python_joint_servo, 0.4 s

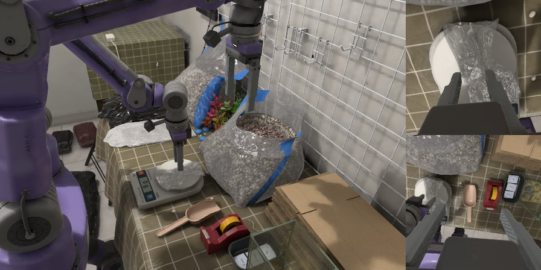R joints -3 5 75 0 82 3, 436 -157 374, 0 0 -100, 0 -100 0, 80. L joints -23 13 132 -3 83 14, 342 18 82, 0 1 -100, -16 -99 -1, 35. Torso joints 287. Camera 73 -692 704, 37 74 -56, 89 -45 0
right.servo_j([-0.046, 0.083, 1.306, -0.006, 1.434, 0.046])
right.gripper.move(0.080)
left.servo_j([-0.397, 0.227, 2.304, -0.057, 1.452, 0.237])
left.gripper.move(0.035)
torso.move(0.287)

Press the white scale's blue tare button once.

right.servo_j([-0.090, -0.008, 1.436, -0.012, 1.435, 0.100])
right.gripper.move(0.032)
left.servo_j([-0.394, 0.112, 2.144, -0.056, 1.452, 0.234])
left.gripper.move(0.075)
